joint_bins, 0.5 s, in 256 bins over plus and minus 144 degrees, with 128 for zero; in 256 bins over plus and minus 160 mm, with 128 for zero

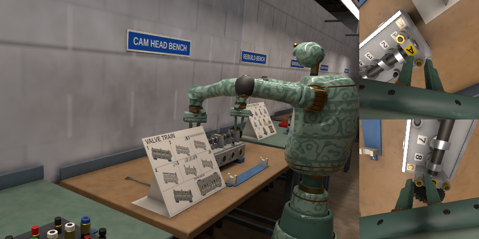R joints 103 32 -104 110 -115 94 -51, 428 -117 194, 0 0 -100, 99 15 0, 22. L joints 106 32 -115 68 -101 90 124, 585 255 195, 0 0 -100, 88 47 0, 22. Torso joints 368. Base. Camera 119 1770 534, 33 -93 -16, -94 -35 6

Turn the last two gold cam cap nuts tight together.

128 128 128 128 128 128 125 1 128 128 128 128 128 128 132 1 128 128 128 128
